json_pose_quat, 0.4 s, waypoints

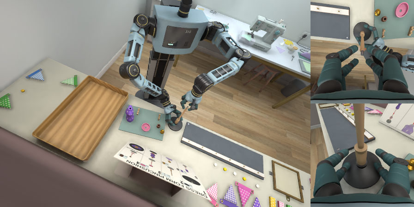R 511 8 42, 79 44 -43, 48 -87 -1, 59, tips 19 -38 131, 19 37 131, -19 37 131, -19 -38 131. L 496 19 248, 0 0 -100, -43 -90 0, 18, tips 19 17 131, 19 -17 131, -19 -17 131, -19 17 131. Base. Camera 865 -350 937, -49 21 -85, 14 98 16
{"right": {"position": [0.511, 0.008, 0.042], "rotation": [0.137, -0.818, -0.210, -0.518], "gripper": 0.059, "thumb": [0.019, -0.038, 0.131], "index": [0.019, 0.037, 0.131], "middle": [-0.019, 0.037, 0.131], "ring": [-0.019, -0.038, 0.131]}, "left": {"position": [0.496, 0.019, 0.248], "rotation": [0.001, -0.976, 0.218, -0.001], "gripper": 0.018, "thumb": [0.019, 0.017, 0.131], "index": [0.019, -0.017, 0.131], "middle": [-0.019, -0.017, 0.131], "ring": [-0.019, 0.017, 0.131]}, "base": [0.000, 0.000, 0.000]}

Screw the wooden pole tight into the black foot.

{"right": {"position": [0.510, 0.008, 0.036], "rotation": [0.134, -0.820, -0.212, -0.515], "index": [0.019, 0.038, 0.131], "middle": [-0.019, 0.031, 0.131], "ring": [-0.019, -0.032, 0.131]}, "left": {"position": [0.499, 0.000, 0.248], "rotation": [0.001, -0.949, -0.316, 0.001]}}
